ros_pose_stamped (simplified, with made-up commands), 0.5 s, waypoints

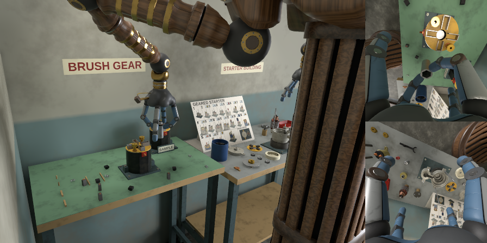R 390 -636 1060, 0 0 -100, 44 90 0, 195, tips 0 -110 179, 109 0 179, 0 109 179, -109 0 179. L 513 248 998, 0 0 -100, 65 76 0, 25, tips 0 23 162, 117 0 176, 0 -22 162, -117 0 177. Base. Camera -393 791 1373, 77 -56 -31, -58 -81 3
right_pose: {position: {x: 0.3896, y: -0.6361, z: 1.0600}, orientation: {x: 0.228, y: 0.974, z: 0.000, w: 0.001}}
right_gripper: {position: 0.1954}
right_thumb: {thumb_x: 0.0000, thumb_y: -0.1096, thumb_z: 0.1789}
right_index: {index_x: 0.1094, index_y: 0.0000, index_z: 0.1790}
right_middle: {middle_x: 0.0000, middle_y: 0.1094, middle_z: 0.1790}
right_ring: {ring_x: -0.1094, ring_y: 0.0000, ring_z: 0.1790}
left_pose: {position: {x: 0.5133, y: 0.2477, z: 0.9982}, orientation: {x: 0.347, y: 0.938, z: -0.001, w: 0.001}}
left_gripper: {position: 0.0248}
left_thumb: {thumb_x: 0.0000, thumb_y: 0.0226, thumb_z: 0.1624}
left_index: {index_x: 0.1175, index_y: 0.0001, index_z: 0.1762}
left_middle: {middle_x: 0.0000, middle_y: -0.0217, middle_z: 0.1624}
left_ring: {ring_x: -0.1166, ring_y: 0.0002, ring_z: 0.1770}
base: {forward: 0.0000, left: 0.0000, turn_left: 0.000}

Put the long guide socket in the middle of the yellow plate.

right_pose: {position: {x: 0.3895, y: -0.6360, z: 1.0602}, orientation: {x: 0.228, y: 0.974, z: -0.001, w: -0.003}}
left_pose: {position: {x: 0.5550, y: 0.3337, z: 0.9895}, orientation: {x: 0.404, y: 0.915, z: 0.002, w: 0.002}}
left_gripper: {position: 0.0100}
left_thumb: {thumb_x: 0.0000, thumb_y: 0.0167, thumb_z: 0.1586}
left_index: {index_x: 0.1153, index_y: 0.0001, index_z: 0.1770}
left_middle: {middle_x: 0.0000, middle_y: -0.0124, middle_z: 0.1560}
left_ring: {ring_x: -0.1157, ring_y: 0.0002, ring_z: 0.1769}
